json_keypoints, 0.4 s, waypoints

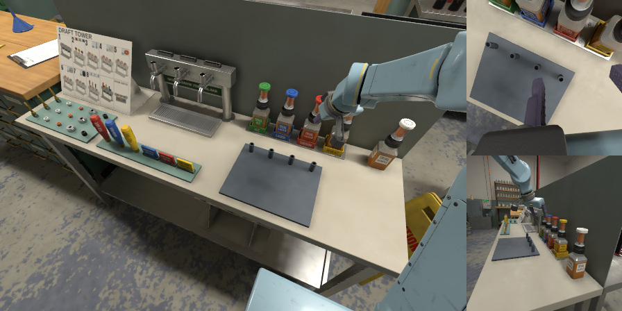R 564 192 1045, 38 29 -88, 60 -80 0, 72. Base. Camera 10 216 1472, 59 26 -77, 41 -91 0
{"arm": {"points": [517.7, 157.2, 1149.8, 536.5, 228.7, 1044.7, 591.4, 155.0, 1044.5]}, "base": [0.0, 0.0, 0.000]}

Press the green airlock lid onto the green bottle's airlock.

{"done": true}
